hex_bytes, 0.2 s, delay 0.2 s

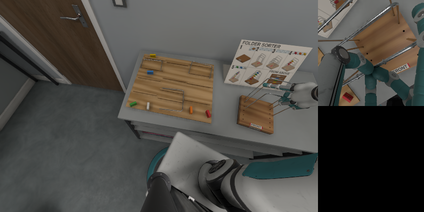R 596 541 301, 9 91 40, -32 41 -85, 2, tips 0 -8 132, 89 -29 145, 6 7 133, -6 8 134, -99 -32 141. Base. Camera 765, 0 90 43, 100 0 0

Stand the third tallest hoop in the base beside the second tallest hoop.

8007EA81C800800800FFF800800800800800800800800800800800800800800800800800800
